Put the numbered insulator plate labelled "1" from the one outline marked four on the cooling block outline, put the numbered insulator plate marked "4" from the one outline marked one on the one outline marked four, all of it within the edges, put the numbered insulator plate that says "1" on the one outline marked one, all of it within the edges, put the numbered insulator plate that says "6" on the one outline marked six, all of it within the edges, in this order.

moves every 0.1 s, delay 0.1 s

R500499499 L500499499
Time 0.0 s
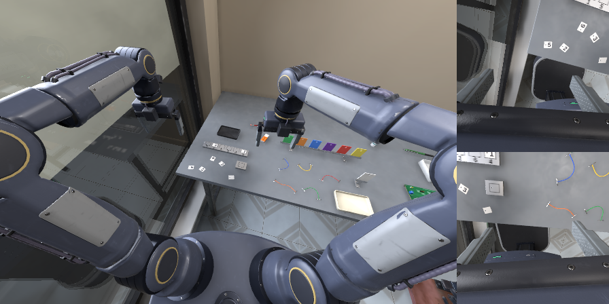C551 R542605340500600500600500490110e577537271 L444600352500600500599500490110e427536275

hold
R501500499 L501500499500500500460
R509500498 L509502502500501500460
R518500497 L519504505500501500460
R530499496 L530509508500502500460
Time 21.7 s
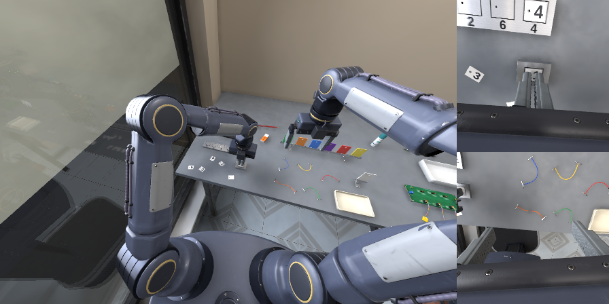C551 R567605338500600500600500490110e581536261 L516653353500600500596500473005e465552312

L500505499
hold
L499501499500501500500
L499501500500507500500
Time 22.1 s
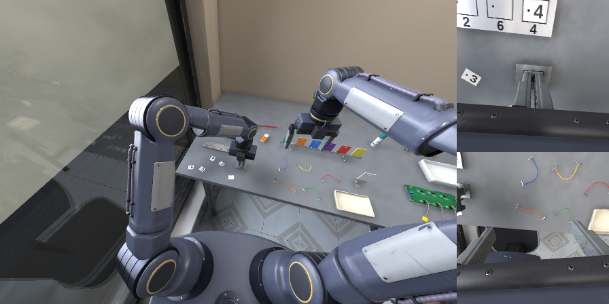C551 R567605338500600500600500490110e581536261 L516655353500600500596500471005e465552312

L500501502500513500500
L500501503500516500500
L500501503500516500500
L500501503500516500500
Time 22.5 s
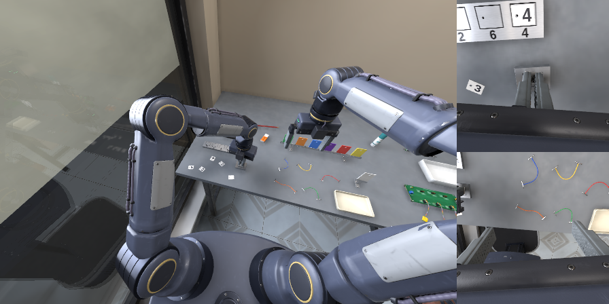C551 R567605338500600500600500490110e581536261 L517655355500600500588500452005e464554314

L501501503500514500500
L500501503500503500500
L500501503500491500500
L500501504500485500500
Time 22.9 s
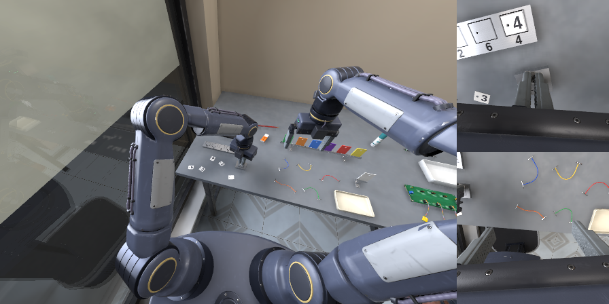C551 R567605338500600500600500490110e581537261 L517655356500600500586500448005e464555315

L500501503500483500500
L500501502501483500500
L500500502501485500528
L500498501500491500500
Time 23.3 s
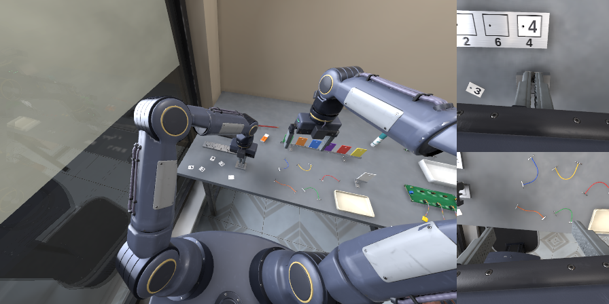C551 R567605338500600500600500490110e581537261 L517655357500600500595500470005e467554314

L500496501
L501495505
L502496508
L501498507e499505506
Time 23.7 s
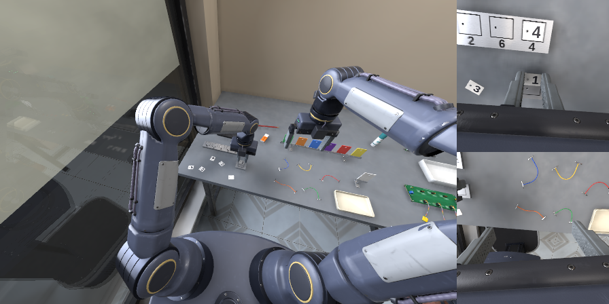C551 R567605338500600500600500490110e581536261 L518653360500600500596500473033e467555315

L500499504
hold
hold
L500499499
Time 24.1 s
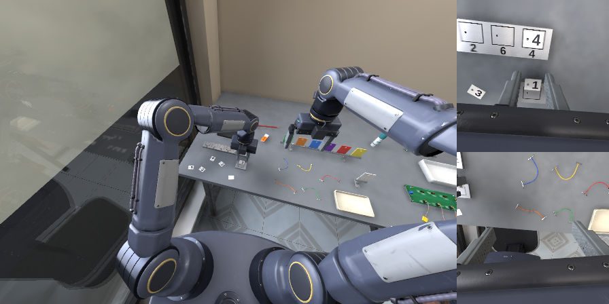C551 R567606338500600500600500490110e581536261 L518654361500600500596500473033e467556316

hold
hold
hold
L500503499500501500500
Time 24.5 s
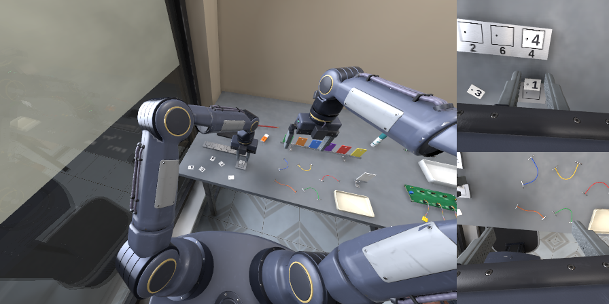C551 R567605338500600500600500490110e581536261 L518653361500600500596500473033e467556316

L500505499500502500500
L500504500
L500502500
hold
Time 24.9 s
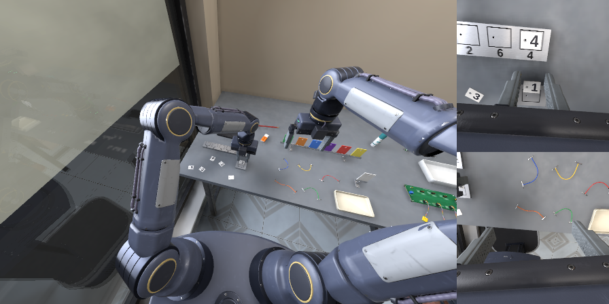C551 R567605338500600500600500490110e581536261 L519655361500600500596500471033e467557317

L499500499
L499500499500500500489
hold
hold
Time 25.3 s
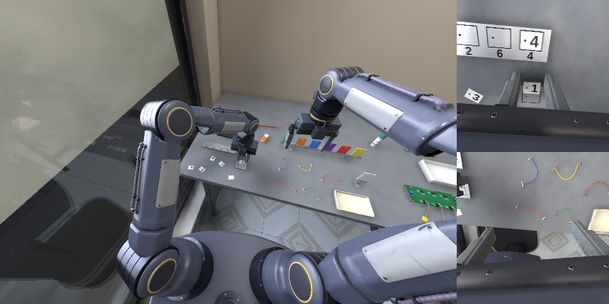C551 R567605338500600500600500490110e581536261 L519656361500600500596500471033e468557317

hold
hold
hold
L499498499
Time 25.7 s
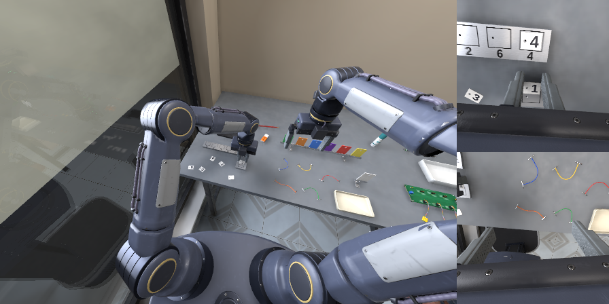C551 R567605338500600500600500490110e581536261 L519656361500600500596500471024e468557317

L499495499
L499493500
L494490504
L486487509
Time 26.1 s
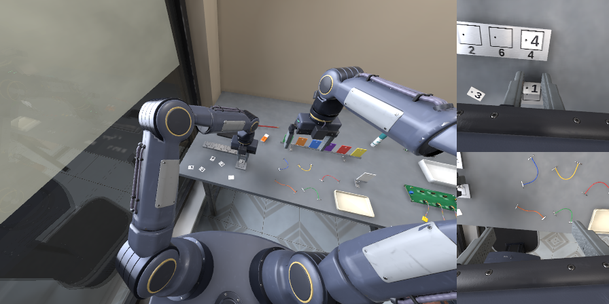C551 R567606338500600500600500490110e581536261 L517652362500600500596500471024e466556316

L478487516
L472489522
L467491525
L465493527
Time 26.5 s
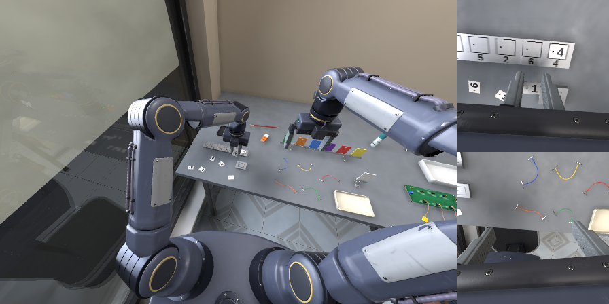C551 R567606338500600500600500490110e581536261 L504648372500600500596500471024e460556317

L464497528
L464499527
L467502525
L472503522
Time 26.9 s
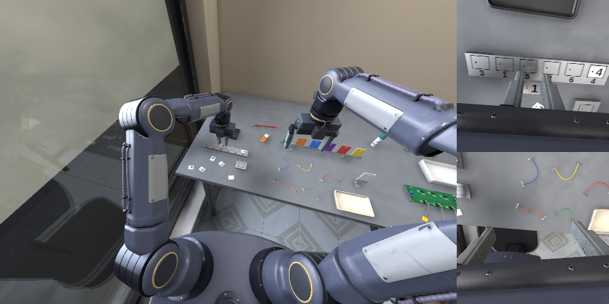C551 R567605338500600500600500490110e581536261 L491648383500600499596500471024e453560321

L478504516
L485504510501499500500
L493502505
L498500501
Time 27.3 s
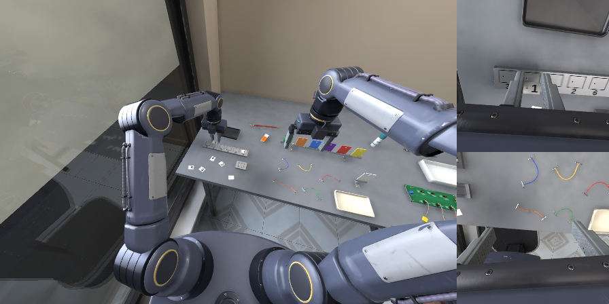C551 R567605338500600500600500490110e581536261 L484650388500600500596500472024e451563323

hold
hold
hold
hold
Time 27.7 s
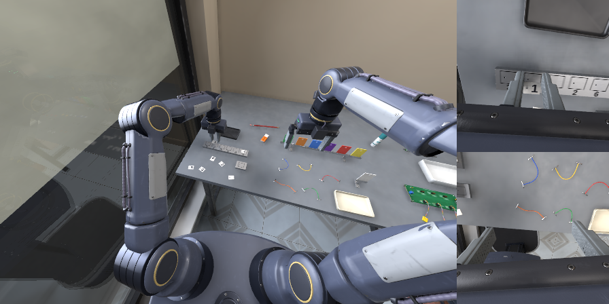C551 R567605338500600500600500490110e581536261 L484650389500600500596500472024e451563323

hold
L501499499
hold
hold
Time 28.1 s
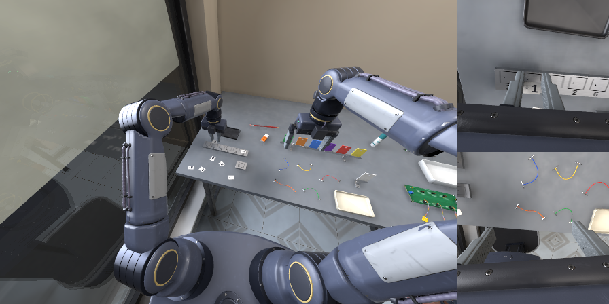C551 R567605338500600500600500490110e581536261 L485650388500600500596500472024e451563323

hold
hold
L499508499
L499515499
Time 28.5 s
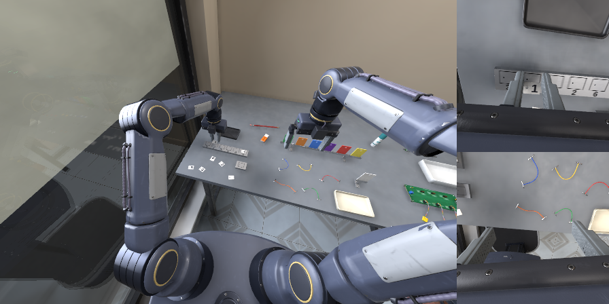C551 R567605338500600500600500490110e581536261 L485651388500600500596500472024e451563323

L499513499
L500506500
L500502499
L500501499500500500504
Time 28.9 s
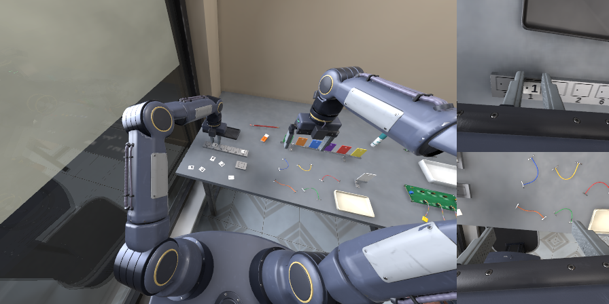C551 R567605338500600500600500490110e581536261 L485655388500600500596500472024e452564325

hold
hold
L499496499
L499492499
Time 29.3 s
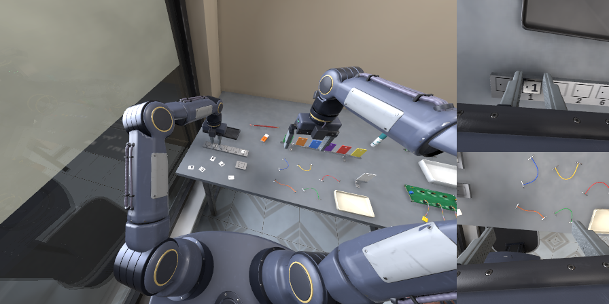C551 R567605338500600500600500490110e581536261 L485655389500600500596500472028e452564324

L500490499
L500492499
L500495499
hold
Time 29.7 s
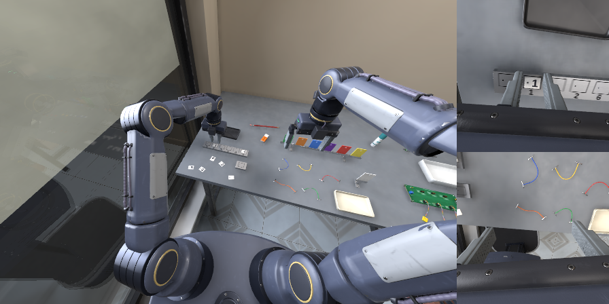C551 R567605338500600500600500490110e581536261 L485652389500600500596500472028e451563324

hold
hold
hold
L499495497500493500479
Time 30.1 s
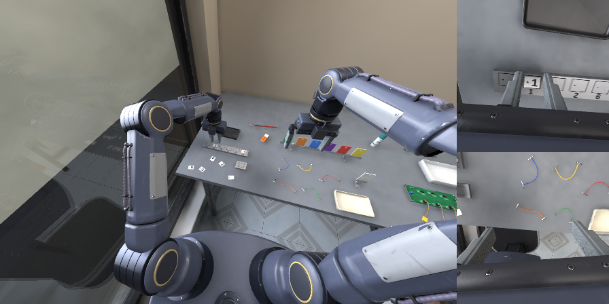C551 R567605338500600500600500490110e581536261 L485652388500600500596500472028e451563324

L498491494500485500500
L497488489500478500500
L496488484500472500500
L494491480500469500500
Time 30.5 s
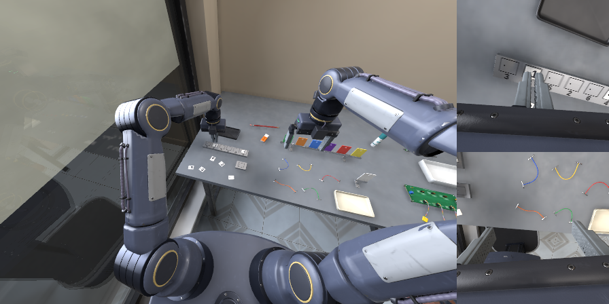C551 R567605338500600500600500490110e581536261 L483647384500600500600500504005e452558319

L494494478500467500500
L494498477500466500500
L494502477500466500500
L494506478500466500500
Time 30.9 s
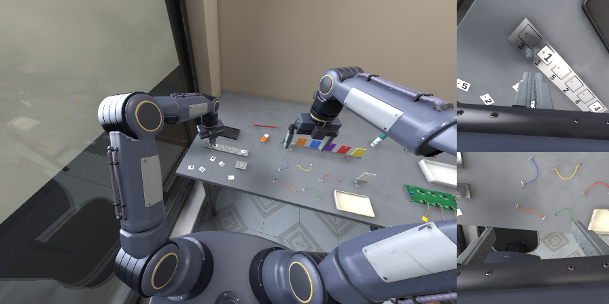C551 R567605338500600500600500490110e581536261 L481647374500600500582500558005e452551312

L494509480500466500500e500493491
L495511483500469500500
L496512486500473500500
L497510490500479500500
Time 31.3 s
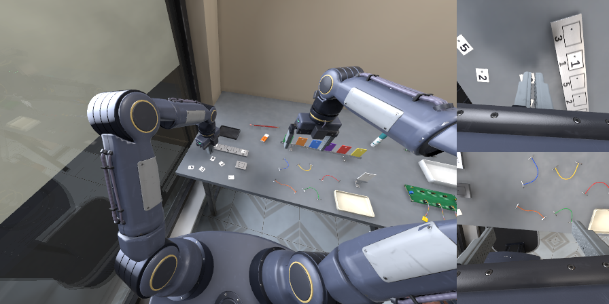C551 R567605338500600500600500490110e581536261 L479652367500600500548500588005e453548308

L498507494500486500500
L499504497500493500500
hold
hold
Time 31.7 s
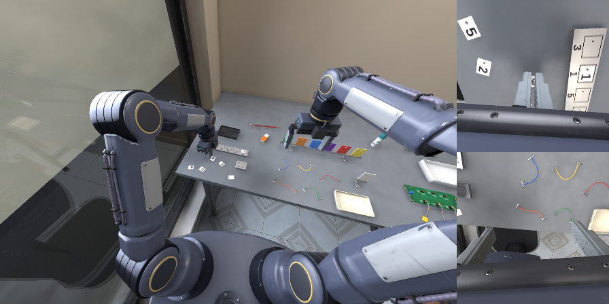C551 R567605338500600500600500490110e581536261 L478654366500600500540500592005e454548308

hold
hold
L506504497
L511508495
